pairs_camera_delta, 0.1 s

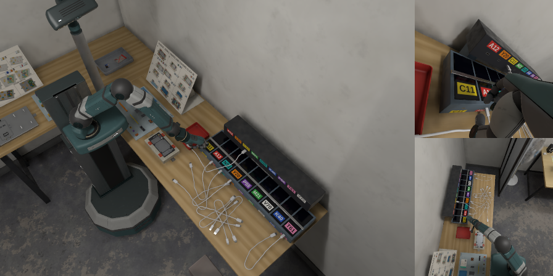R -45 61 1920, 12 60 79, 99 -5 -11, 14, tips 17 27 106, 17 68 108, 6 44 74. Base. Camera 1703, -3 -57 -82

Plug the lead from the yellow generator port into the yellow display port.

position x=-36 y=-2 z=+12 rotation rx=-6.8 ry=-7.7 rz=-5.6 grip=-1 thumb thumb_x=+0 thumb_y=+0 thumb_z=+0 index index_x=+0 index_y=+0 index_z=+0 middle middle_x=+0 middle_y=+0 middle_z=+0 | base forward=+0 left=+0 turn_left=+0.0
